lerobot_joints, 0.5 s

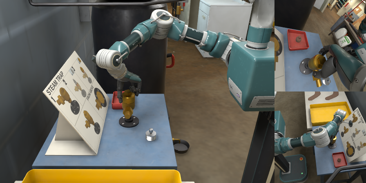R joints 110 11 -117 72 -59 113 7, 522 -57 131, -1 0 -100, -68 -73 0, 71, tips 15 4 124, 24 90 126, 6 90 126, -10 40 66, -21 39 59. Torso joints 637. Base. Camera 493 847 619, -1 -89 -46, -100 1 -1
{"j1.pos": 110.5, "j2.pos": 10.7, "j3.pos": -116.7, "j4.pos": 72.5, "j5.pos": -58.7, "j6.pos": 112.7, "j7.pos": 6.9, "grip.pos": 74, "thumb_x.pos": 15.2, "thumb_y.pos": 3.8, "thumb_z.pos": 124.1, "index_x.pos": 23.6, "index_y.pos": 89.7, "index_z.pos": 125.6, "middle_x.pos": 6.2, "middle_y.pos": 90.2, "middle_z.pos": 125.6, "ring_x.pos": -10.2, "ring_y.pos": 40.2, "ring_z.pos": 66.0, "little_x.pos": -21.0, "little_y.pos": 38.7, "little_z.pos": 59.4, "t1.pos": 636.6, "forward.pos": 0.0, "left.pos": 0.0, "turn_left.pos": 0.0}

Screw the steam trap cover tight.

{"j1.pos": 119.4, "j2.pos": 16.7, "j3.pos": -118.7, "j4.pos": 101.1, "j5.pos": -88.1, "j6.pos": 96.4, "j7.pos": -39.0, "grip.pos": 74, "thumb_x.pos": 15.1, "thumb_y.pos": 4.1, "thumb_z.pos": 124.1, "index_x.pos": 23.6, "index_y.pos": 89.5, "index_z.pos": 125.6, "middle_x.pos": 6.2, "middle_y.pos": 90.0, "middle_z.pos": 125.6, "ring_x.pos": -10.3, "ring_y.pos": 40.2, "ring_z.pos": 66.0, "little_x.pos": -21.5, "little_y.pos": 38.7, "little_z.pos": 58.9, "t1.pos": 636.3, "forward.pos": 0.0, "left.pos": 0.0, "turn_left.pos": 0.0}
